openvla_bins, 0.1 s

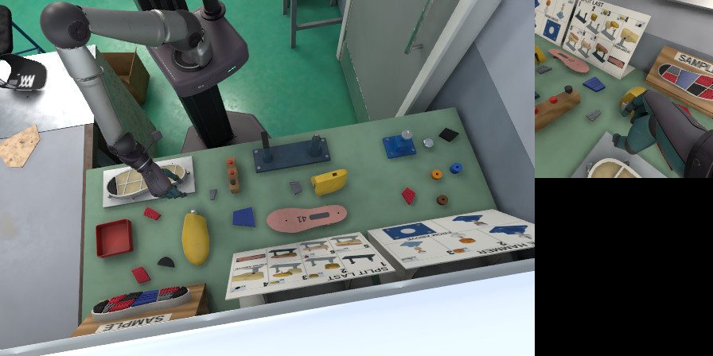R -285 32 1151, 46 26 85, 39 80 -46, 23, tips 15 20 124, 15 73 125, 6 44 74, -10 40 66, -21 39 59. Base. Camera 1999, -6 -35 -93

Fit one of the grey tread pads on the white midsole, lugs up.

140 130 132 135 137 139 60 128 128 128 128 128 128 128 128 128 128 128 128 128 128 128 128 128 128
